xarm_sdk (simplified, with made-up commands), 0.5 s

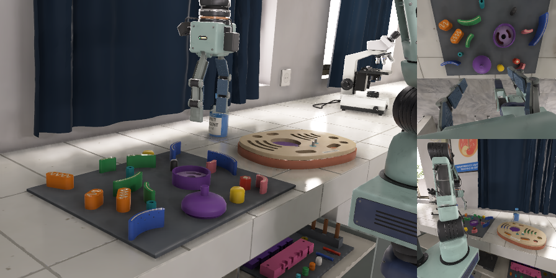R 388 263 222, 0 0 -100, 27 -96 0, 110. Base. Camera -204 952 400, 63 -73 -25, -75 -66 5
arm.set_servo_cartesian([388.3, 263.0, 222.4, 179.9, 0.3, 15.5])
arm.set_gripper_position(678)
base.move(0.0, 0.0, 0.0)

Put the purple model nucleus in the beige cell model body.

arm.set_servo_cartesian([469.7, 208.9, 131.4, 179.9, -0.3, 25.5])
base.move(-0.2, 0.1, 0.0)
